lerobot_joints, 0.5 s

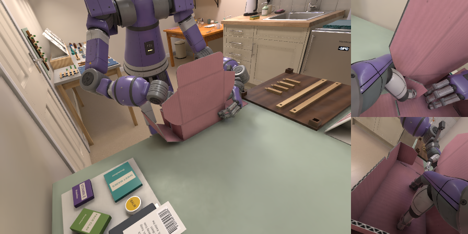R joints 58 27 -56 86 73 -62 -52, 443 -16 796, 1 3 -100, 2 100 3, 94, tips 14 -8 124, 21 101 126, 5 101 125, -13 102 122. L joints 30 18 -2 81 79 -60 2, 493 114 826, -11 -87 -47, -99 8 9, 19, tips 14 -25 124, 21 -58 125, 4 -59 126, -12 -58 122. Torso joints 469. Base. Camera 1016 -284 1261, -78 29 -56, 43 89 -14
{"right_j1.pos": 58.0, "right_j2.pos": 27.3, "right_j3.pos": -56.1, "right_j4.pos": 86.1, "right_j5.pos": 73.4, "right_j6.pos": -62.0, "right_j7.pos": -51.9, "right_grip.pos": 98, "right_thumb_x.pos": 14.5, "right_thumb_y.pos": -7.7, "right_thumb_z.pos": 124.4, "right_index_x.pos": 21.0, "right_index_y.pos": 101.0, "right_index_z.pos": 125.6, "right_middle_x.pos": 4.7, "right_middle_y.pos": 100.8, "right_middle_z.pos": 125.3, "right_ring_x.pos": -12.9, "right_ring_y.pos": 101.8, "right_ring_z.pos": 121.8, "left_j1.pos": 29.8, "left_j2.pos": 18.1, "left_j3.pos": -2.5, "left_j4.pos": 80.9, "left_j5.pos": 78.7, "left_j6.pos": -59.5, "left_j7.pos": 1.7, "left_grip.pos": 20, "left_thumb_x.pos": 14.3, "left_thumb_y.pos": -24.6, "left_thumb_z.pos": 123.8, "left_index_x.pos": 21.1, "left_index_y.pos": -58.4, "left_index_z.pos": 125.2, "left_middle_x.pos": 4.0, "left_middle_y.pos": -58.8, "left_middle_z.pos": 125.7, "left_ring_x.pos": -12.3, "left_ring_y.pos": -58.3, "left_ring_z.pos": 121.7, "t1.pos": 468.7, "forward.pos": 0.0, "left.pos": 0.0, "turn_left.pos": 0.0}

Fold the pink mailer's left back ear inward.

{"right_j1.pos": 58.1, "right_j2.pos": 26.8, "right_j3.pos": -56.9, "right_j4.pos": 84.8, "right_j5.pos": 72.4, "right_j6.pos": -62.4, "right_j7.pos": -51.5, "right_grip.pos": 82, "right_thumb_x.pos": 15.2, "right_thumb_y.pos": -1.8, "right_thumb_z.pos": 126.1, "right_index_x.pos": 21.1, "right_index_y.pos": 101.1, "right_index_z.pos": 125.6, "right_middle_x.pos": 3.2, "right_middle_y.pos": 95.7, "right_middle_z.pos": 127.2, "right_ring_x.pos": -12.7, "right_ring_y.pos": 101.0, "right_ring_z.pos": 121.4, "left_j1.pos": 29.9, "left_j2.pos": 18.0, "left_j3.pos": -2.6, "left_j4.pos": 81.0, "left_j5.pos": 78.6, "left_j6.pos": -59.6, "left_j7.pos": 1.9, "left_grip.pos": 20, "left_thumb_x.pos": 15.2, "left_thumb_y.pos": -24.0, "left_thumb_z.pos": 123.9, "left_index_x.pos": 21.3, "left_index_y.pos": -58.0, "left_index_z.pos": 125.6, "left_middle_x.pos": 4.0, "left_middle_y.pos": -58.8, "left_middle_z.pos": 124.7, "left_ring_x.pos": -12.2, "left_ring_y.pos": -58.0, "left_ring_z.pos": 121.6, "t1.pos": 468.1, "forward.pos": -0.1, "left.pos": 0.0, "turn_left.pos": 0.0}
